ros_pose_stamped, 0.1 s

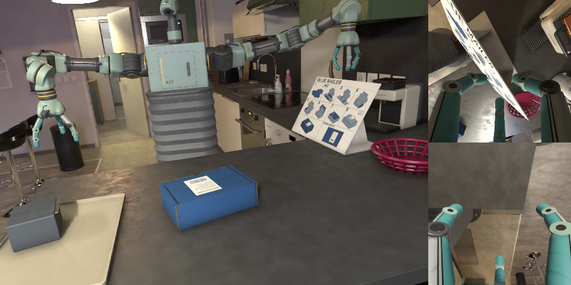R 409 -453 180, -8 -2 -100, -32 -95 5, 139, tips 0 -78 146, 67 39 147, -67 39 147. L 200 746 321, 0 0 -100, -21 98 0, 53, tips 0 34 147, 30 -17 146, -30 -17 147. Base. Camera 1532 100 451, -95 3 -30, 5 99 -9
right_pose: {position: {x: 0.4087, y: -0.4527, z: 0.1801}, orientation: {x: 0.986, y: -0.161, z: -0.040, w: 0.017}}
right_gripper: {position: 0.1392}
right_thumb: {thumb_x: 0.0000, thumb_y: -0.0777, thumb_z: 0.1464}
right_index: {index_x: 0.0673, index_y: 0.0388, index_z: 0.1467}
right_middle: {middle_x: -0.0668, middle_y: 0.0391, middle_z: 0.1466}
left_pose: {position: {x: 0.2004, y: 0.7462, z: 0.3207}, orientation: {x: -0.105, y: 0.995, z: -0.001, w: 0.000}}
left_gripper: {position: 0.0528}
left_thumb: {thumb_x: 0.0000, thumb_y: 0.0343, thumb_z: 0.1468}
left_index: {index_x: 0.0296, index_y: -0.0171, index_z: 0.1464}
left_middle: {middle_x: -0.0301, middle_y: -0.0172, middle_z: 0.1466}
base: {forward: 0.0000, left: 0.0000, turn_left: 0.000}

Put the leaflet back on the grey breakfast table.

right_pose: {position: {x: 0.4087, y: -0.4530, z: 0.1799}, orientation: {x: 0.986, y: -0.161, z: -0.040, w: 0.017}}
right_gripper: {position: 0.1397}
right_thumb: {thumb_x: 0.0000, thumb_y: -0.0778, thumb_z: 0.1464}
right_index: {index_x: 0.0672, index_y: 0.0388, index_z: 0.1468}
right_middle: {middle_x: -0.0670, middle_y: 0.0386, middle_z: 0.1472}
left_pose: {position: {x: 0.2026, y: 0.7420, z: 0.2955}, orientation: {x: -0.109, y: 0.994, z: -0.019, w: 0.002}}
left_gripper: {position: 0.0483}
left_thumb: {thumb_x: 0.0000, thumb_y: 0.0303, thumb_z: 0.1468}
left_index: {index_x: 0.0271, index_y: -0.0155, index_z: 0.1464}
left_middle: {middle_x: -0.0276, middle_y: -0.0157, middle_z: 0.1466}
base: {forward: -0.0001, left: 0.0000, turn_left: 0.000}
